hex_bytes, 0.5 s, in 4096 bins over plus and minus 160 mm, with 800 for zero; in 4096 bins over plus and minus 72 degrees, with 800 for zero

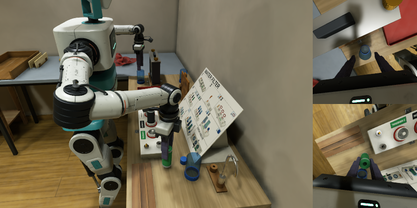R 44 565 563, 0 100 0, 40 0 92, 36. L -115 517 1374, 0 100 0, -15 0 -99, 76. Base. Camera 648, 0 52 85, 100 0 0

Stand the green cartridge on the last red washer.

A88A8E555800800800C28800800800800800800685800800800
